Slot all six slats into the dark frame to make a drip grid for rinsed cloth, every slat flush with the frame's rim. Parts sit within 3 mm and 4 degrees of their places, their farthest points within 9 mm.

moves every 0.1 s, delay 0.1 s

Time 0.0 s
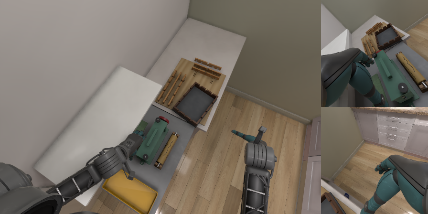C565 R597667292486577562591534478096t515488623i521606624m504606625r487607622e564646180 L474678279500600499452500412096t515512623i521394624m504394625r487393622e384628210 E529565

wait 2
Ri501500500r500489501
Ri502500500m501500500r500458494
Ri502500500m502500500r502437467
Rm502500500r503451448
Rr502479458
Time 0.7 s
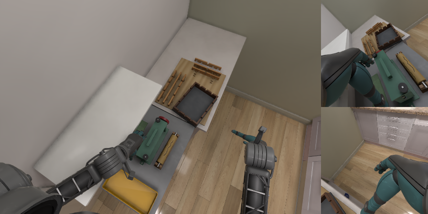C565 R597667292486577562591534478096t515488623i523605624m505606625r488561613e564646180 L474678279500600499452500412096t515512623i521394624m504394625r487393622e384628210 E529565

Rr501497480
Rr500499493
Rt500501500i500499500m500499500r500500495
R500499500t500512501i500485501m500488500 L504501495
L509503488
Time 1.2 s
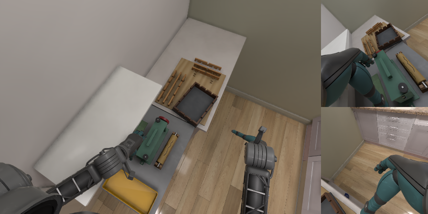C565 R597667292486577562591534478096t515488623i523605624m506606625r490539568e564646180 L474678279500600499452500412096t515512623i521394624m504394625r487393622e384628210 E529565

R500498500t500514501i501487500m500488500 L517505477
R500499500t500512500i501489500m500488500 L523507469
Rt500513500i500488500m500488500 L529508462
Rt500512500i500488500m500488500 L531509458e521501478
Rt500511500i500488500m500488500 L532509458e515504491
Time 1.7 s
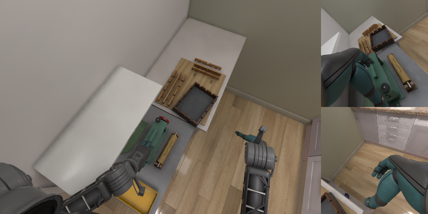C565 R597667292486577562591534478056t515511624i524580625m506584625r490540566e564646181 L485681265500600499452500412096t515512623i521394624m504394625r487393622e391628202 E529565

Rt500510500i500488500m500488500 L530509460e512506498
Rt500509500i500489500m500488500 L526507467e510508505
Rt500510500i500494500 L520506473e507509509
Rt500505500i500497500m500494500 L511503485e503508510
Rt500504500m500496500 L504502494e501504506
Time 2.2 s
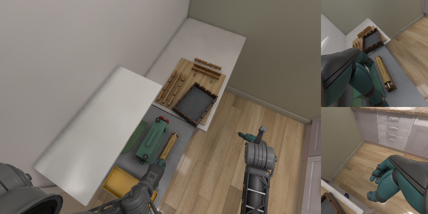C565 R597667292486577562591534478025t515526625i524565625m506567626r490540566e564646181 L498684248500600500452500412096t515512623i521394624m504394625r487393622e398631201 E529565

Rt500501499i500498499m500498499
Rt500506499i499496499m500497499r500501498
Rt500502500i500499500m500499500r500501500 L500500500
Rt500505499i500498500m500497499r500500498 L500500499
Rt500499501i500502501m500501501r500500501 L498506492498501502500
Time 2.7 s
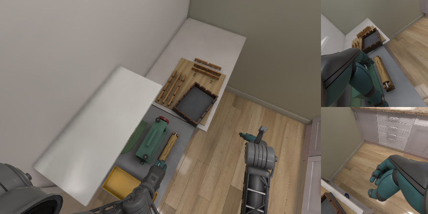C565 R597667292486577562591534478017t515531624i524562625m506563625r490541565e564646181 L498685247500600500452500412096t515512623i521394624m504394625r487393622e398632202 E529565

L493518477495503506500
Ri500502500 L484534454490506512500e496495496
Rm500501500 L471546430485508518500e493493495
L456552408481511523500e492491492
L441551391478514527500e491488489
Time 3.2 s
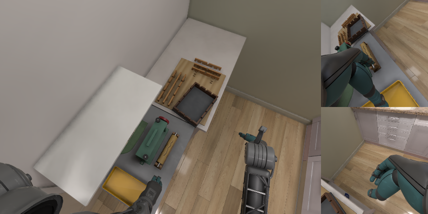C565 R597667292486577562591534478019t515530625i524564625m506564626r490541566e564646180 L489699225481597485447477419096t515512623i521394624m504394625r487393622e397631200 E529565

L425542381477517530500e490486488
L412528380478519532500e490485488
L404513386479520532500e491485489
L403498398481520531500e492485490
L408487416483519528500e493486491
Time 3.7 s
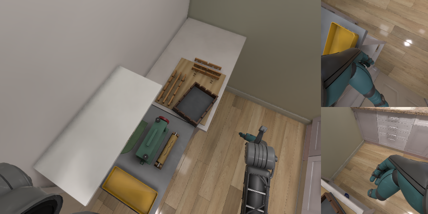C565 R597667292486577562591534478019t515530625i524564625m506564625r490541566e564646181 L447713166429563468454424454096t515512623i521394624m504394625r487393622e392623195 E529565

L421482436487517523500e493488493
L439482456490513517500e495491495
L461487474494509511500e497494497
L482493489497504505500e499498498
hold
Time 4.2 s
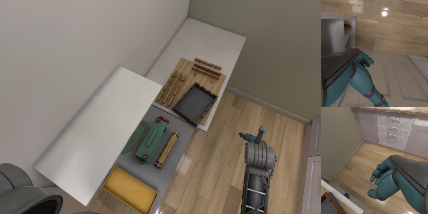C565 R597667292486577562591534478019t515530625i524564625m506564625r490541566e564646181 L414704141407532480472406478096t515512623i521394624m504394625r487393622e389618191 E529565

L501500500
hold
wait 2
B504500504
L500500500 B510500511
B517500519
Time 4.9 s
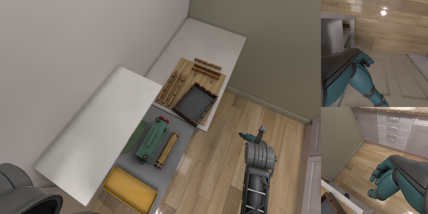C565 R597667292486577562591534478019t515530625i524564625m506564625r490541566e564646181 L414704140407532480473406478096t515512623i521394624m504394625r487393622e389618191 E529565

B524500526
B531499533
B538498540
B544497546
B550495551
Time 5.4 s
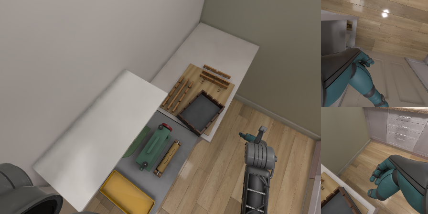C566 R600669294487577562591534477019t515530625i524564625m506564625r490541566e566648183 L416706144407532480472406479096t515512623i521394624m504394625r487393622e391620195 E529565

B555492556
B560489561
B564486565
B567483568
B570479571
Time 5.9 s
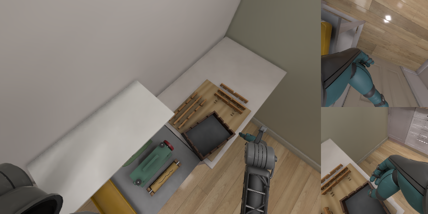C566 R597666292485577562592534479019t515530625i524564625m506564625r490541566e566646180 L416703137408532478473406478096t515512623i521394624m504394625r487393622e390617187 E529565

B571474573
B571469574
B570465574
B567462574
B564460573
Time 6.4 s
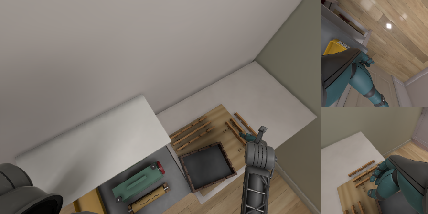C565 R596666293486577562591534478019t515530625i524564625m506564625r490541566e567646186 L413703141407532480473406478096t515512623i521394624m504394625r487393622e391617192 E529565

B560459571
B555457568
B549456565
B544457561
B539460557
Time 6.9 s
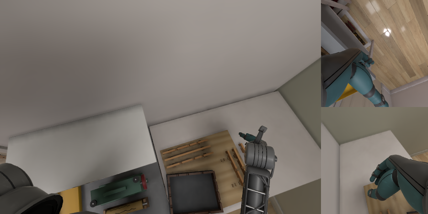C565 R597667294486577562592534479019t515530625i524564625m506564625r490541566e565646182 L416704140408532479473406478096t515512623i521394624m504394625r487393622e389618191 E529565

B533463552
B528466546
B523470540
B518474533
B513479526
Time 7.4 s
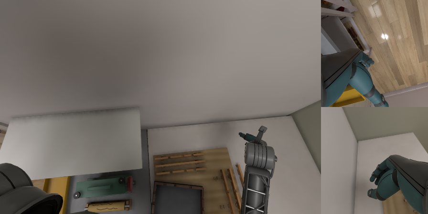C565 R600665295486577562591534478019t515530625i524564625m506564625r490541566e569644185 L417702144407532480473406478096t515512623i521394624m504394625r487393622e394616193 E529565

B509485519
B506491512
hold
hold
hold
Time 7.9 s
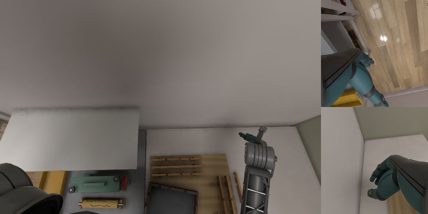C565 R599666292487577562591534477019t515530625i524564625m506564625r490541566e564645181 L414703142407532481472406479096t515512623i521394624m504394625r487393622e389617193 E529565

hold
hold
E497500
E482501
E454502
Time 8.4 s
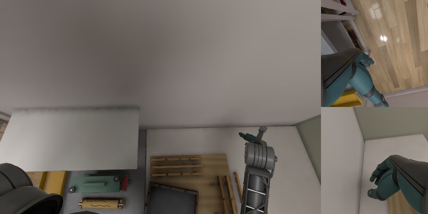C565 R599666292487577562591534477019t515530625i524564625m506564625r490541566e564645181 L414703142407532481472406479096t515512623i521394624m504394625r487393622e389617193 E529565

E419504
E387506
E363507
E351507
E352507
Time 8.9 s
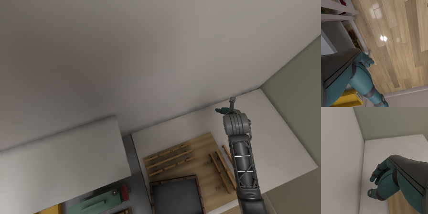C566 R575666321467577555594534508019t515530625i524564625m506564625r490541566e580646205 L450703119419532451481406471096t515512623i521394624m504394625r487393622e410617158 E506567

E366507
E393505
E429504
hold
hold
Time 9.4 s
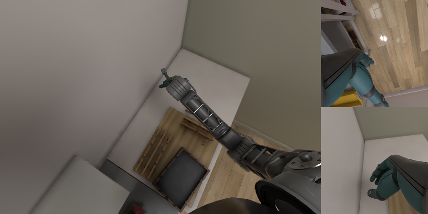C568 R502666347440577521567534566019t515530625i524564625m506564625r490541566e579645261 L534703112468532411504406465096t515512623i521394624m504394625r487393622e478617117 E468568

hold
hold
hold
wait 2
R499501499500499499500
R494505494501495497500
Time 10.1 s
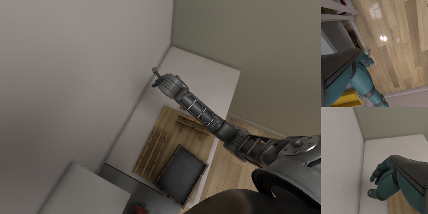C569 R493667347438577516562534571019t515530625i524564625m506564625r490541566e576646267 L543704115476532408507406466096t515512623i521394624m504394625r487393622e487618115 E465569

R487512486503488493500
R480520476504479488500e500501498
R474528466506471484500e499501496
R470534455508465480500e500501496
R471540446510459477500e502500497
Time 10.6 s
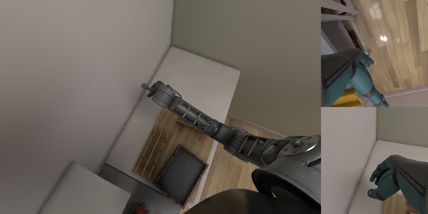C569 R484676335451587504540518590019t515530625i524564625m506564625r490541566e576646266 L543704115476532408507406466096t515512623i521394624m504394625r487393622e487618115 E465569

R474544439511455475500e503500497
R478546434512452475500e503500497
R484546430513450475500e504501497
R491545430513450476500e504501496
R498542433513453478500e504500496
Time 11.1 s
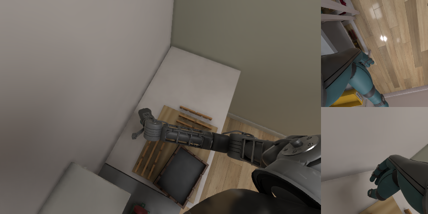C569 R475699303494600502463496593019t515530625i524564625m506564625r490541566e577647265 L543704115476532408507406466096t515512623i521394624m504394625r487393622e487618116 E465569

R502536439512457481500e504500497
R505530447511463484500e504500498
R506523457509470487500e503500498
R506517469507478491500
R504510482504487495500
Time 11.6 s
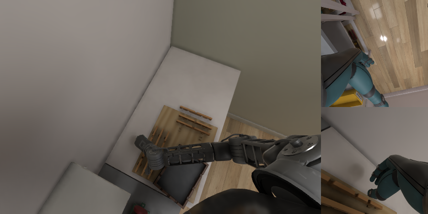C569 R476714278514596524415499553019t515530625i524564625m506564625r490541566e579647263 L543704115476532408507406466096t515512623i521394624m504394625r487393622e487618116 E465569

R502504494501494498500
hold
hold
R500500500
hold
R500504499499501501500
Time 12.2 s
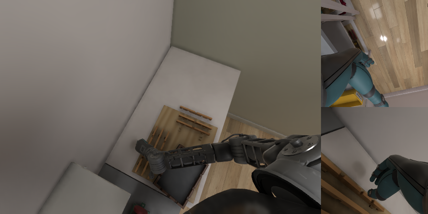C569 R478717274515594529409502542019t515530625i524564625m506564625r490541566e580647263 L543704115476532408507406466096t515512623i521394624m504394625r487393622e487618116 E465569

R499512498498501502500
R498521497496501502500
R498527497496500502500
R499526498496500502500
R500522499
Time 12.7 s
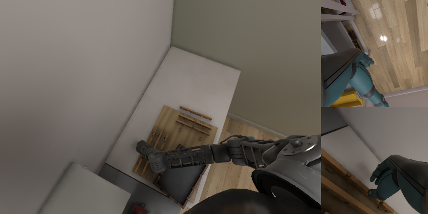C569 R477724273513596525410501543019t515530625i524564625m506564625r490541566e578647262 L543704115476532408507406466096t515512623i521394624m504394625r487393622e487618116 E465569

R500518500t500507500i500496501m500495500
R500516500i500496501
R500512500t500507500i500494500m500494500
R500506500t500507499i500492499m500494499
R500502500t500501499i500493499m500497499
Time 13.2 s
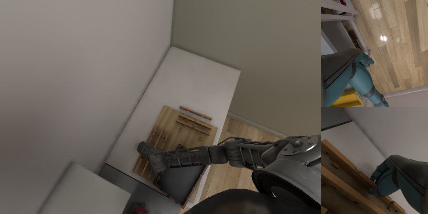C569 R477734272512597523410501543008t515535625i524559626m506559626r490541566e575648260 L543704115476532408507406466096t515512623i521394624m504394625r487393622e487618116 E465569

Rt501505498i500498499m500499499
Rt501511497i499497499m500498499r500500498
Rr500500497
Ri499496498m500497498
R500499500t501509497m500496498r500500497
R500491500r500500497
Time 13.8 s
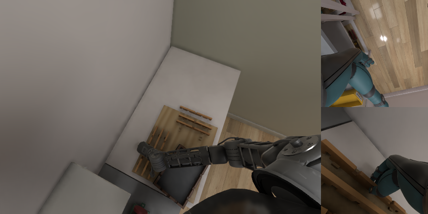C569 R477734272512597523410501543006t515536625i524558626m506558625r490541563e575648260 L543704115476532408507406466096t515512623i521394624m504394625r487393622e487618116 E465569

R500479500
R499465501r500501497
R500457500500499500500e514496510
R503459498500493500500e517494516
R507467496500487500500r500501498e520491521
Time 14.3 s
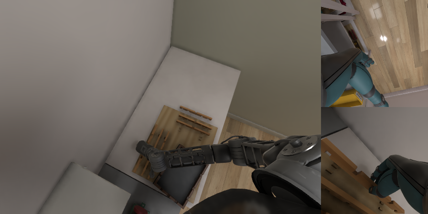C569 R477722272512597523410501543006t515537625i524558625m506558625r490542559e580647262 L543704115476532408507406466096t515512623i521394624m504394625r487393622e487618116 E465569

R510480494500483500500
R510491494500481500500
R510498494500480500500
R510500494500480500500
R510500494500481500500
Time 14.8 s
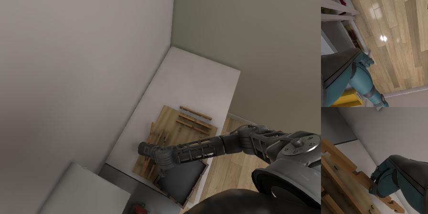C569 R481712269505597526401501515006t515537625i524558625m506558625r490543557e589642272 L543704115476532408507406466096t515512623i521394624m504394625r487393622e487618115 E465569

R511501494500481500500
R511501495500480500500
R511501494500480500500
R510500494499480500500
R510500494499480499500
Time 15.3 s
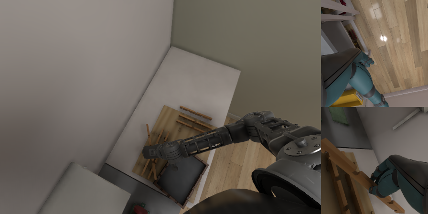C569 R486713266496596527402501480006t515537625i524558625m506558625r490543557e594635283 L543704115476532408507406466096t515512623i521394624m504394625r487393622e487618115 E465569

R510500495500480499500
R510500494500481500500
R510500494499481500500
R510500494499480500500e489481528
R510501495500480500500e486480528
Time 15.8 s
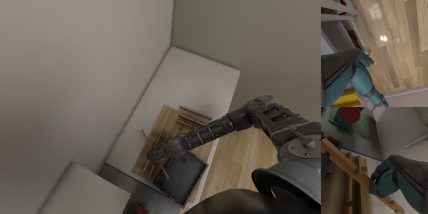C569 R491713263488596524413501451006t515537625i524558625m506558625r490543557e593627295 L543704115476532408507406466096t515512623i521394624m504394625r487393622e487618116 E465569

R510501494500480500500
R510500494500481499500
R509500495500481499500
R509500494500480500500
R510500494499480500500t502509498
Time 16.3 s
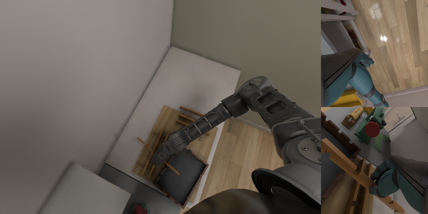C569 R496713260480596518437502422006t515537625i524558625m506558625r490543557e585617308 L543704115476532408507406466096t515512623i521394624m504394625r487393622e487618115 E465569

R510500494499480500500
R509500494500480499500
R509500493500480500500
R509500494500481500500
R508501496500485499500e447472506
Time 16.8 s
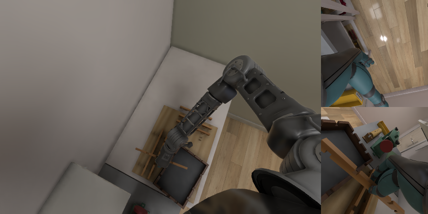C569 R501713256475596510468501405006t515537625i524558625m506558625r490543557e565604319 L543704115476532408507406466096t515512623i521394624m504394625r487393622e487618115 E465569

R506500497500489499500e460480501
R506501498500491499500e477489499
R505501498500491499500e488495499
R506500496500488499500
R508499493499484500500
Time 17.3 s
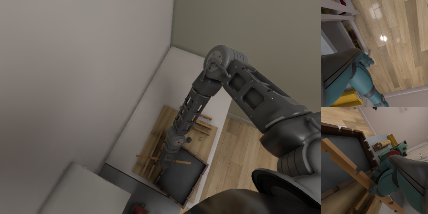C569 R504714255474596505488502401006t515537625i524558625m506558625r490543557e548595321 L543704115475532408507406466096t515512623i521394624m504394625r487393622e487618116 E465569

R510500494500482500500e524516499
R510500494500481500500e518515497
R509500495500481500500e511512496
R510500495500480500500e508511496
R510501495500480500500e505511496
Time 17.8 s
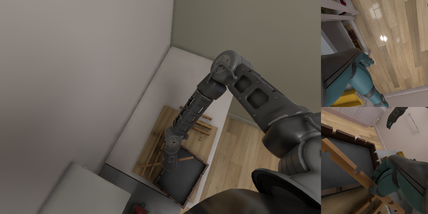C569 R509714252473596497519502402006t515537625i524558625m506558625r490543557e557601320 L543704115475532408507406466096t515512623i521394624m504394625r487393622e487618115 E465569

R510501494500480500500e503511495
R510500494500481500500e501510495
R510500494501481500500e500510495
R509501495501481500500e499511494
R509500494500480499500e498511493
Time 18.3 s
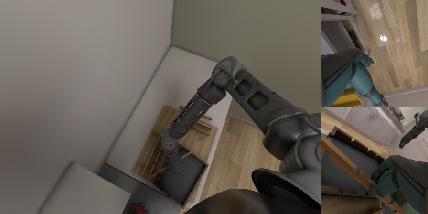C569 R514714249476596488551503414006t515537625i524558625m506558625r490543557e558606318 L543704115476532408507406466096t515512623i521394624m504394625r487393622e487618116 E465569

R509501494500481499500e495509494
R508501494500482500500
R507505496500485500500
R505510497500489500500e497511492
R504511498500493500500e503513492
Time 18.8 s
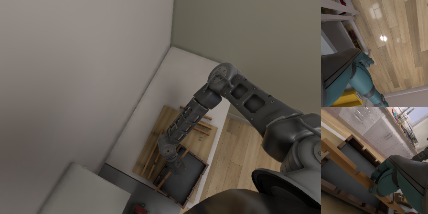C569 R518715246481596481576503435006t515537625i524558625m506558625r490543557e555610315 L543704115476532408507406466096t515512623i521394624m504394625r487393622e487618115 E465569

R502506498e504509495
hold
hold
hold
R503502501500500501500
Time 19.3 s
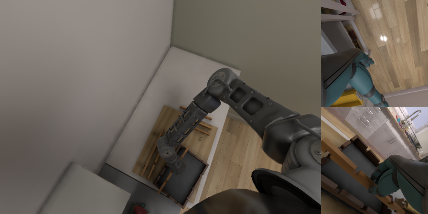C569 R519718245482596480580502440006t515537625i524558625m506558625r490543557e556614313 L543704115476532408507406466096t515512623i521394624m504394625r487393622e487618115 E465569

R505503501500499502500
R505504500500499502500
R502504500
R500505500
R500505500
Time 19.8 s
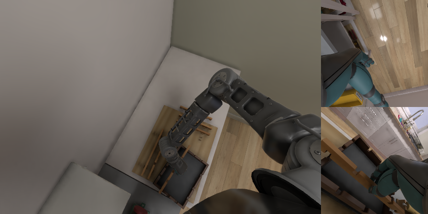C569 R520719245480596480580504441006t515537625i524558625m506558625r490543557e558614313 L543704115476532408507406466096t515512623i521394624m504394625r487393622e487618115 E465569

R499507500
R500508500
R500506500
hold
hold
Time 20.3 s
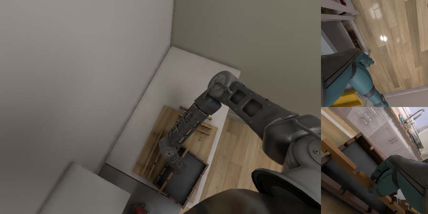C569 R520722245480596480580504440006t515537625i524558625m506558625r490543557e557616311 L543704115476532408507406466096t515512623i521394624m504394625r487393622e487618115 E465569

hold
R499501499
R498503498
R498504497
R498505497
R498507498
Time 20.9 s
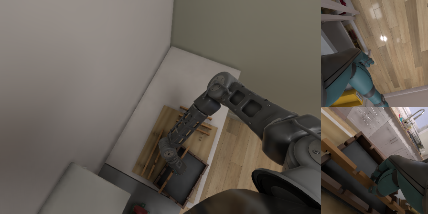C569 R520723245480596480580504440006t516537625i524558625m506558625r490543557e557617311 L543704115476532408507406466096t515512623i521394624m504394625r487393622e487618115 E465569

R499508499
R500509500
R500509500
R500509500
R500507500
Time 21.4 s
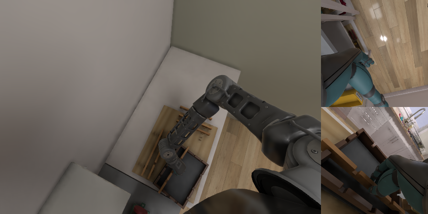C569 R520727244480596480580504440006t516537625i524558625m507558625r490543557e556619309 L543704115476532408507406466096t515512623i521394624m504394625r487393622e487618115 E465569

R500504500
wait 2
Rt500505499i499498500m500498500
R500501500t501500500i500500501m500500501
Rt500498500i500502500m500502500
Rt500496499i500504499m500504499
Rt500492499i500507499m500507499r500499502
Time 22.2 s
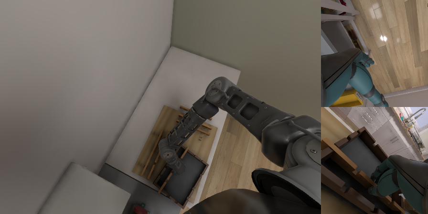C569 R520729244480596480580504440010t515535625i524559626m507559625r490543557e556620308 L543704115476532408507406466096t515512623i521394624m504394625r487393622e487618115 E465569

R500498501t500494500i500505500m500505500r500499505
R500489501t500497500i500502500m500502500r500498506
R498480502i500499500r500499505
R489475509500498499500r500499504e493484510
R477478519501495498500
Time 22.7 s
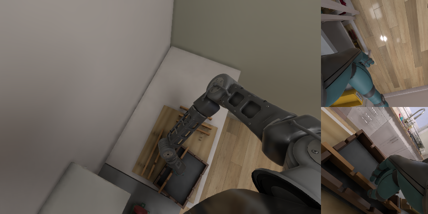C569 R519724245480596480580504441020t515529625i524564625m507565625r490540564e556618310 L543704115476532408507406466096t515512623i521394624m504394625r487393622e487618115 E465569

R464486530502491498500
R459496534502490497500r500500501
R458502535502490497500m500499501
R462506531502491497500
R476514520502494498500
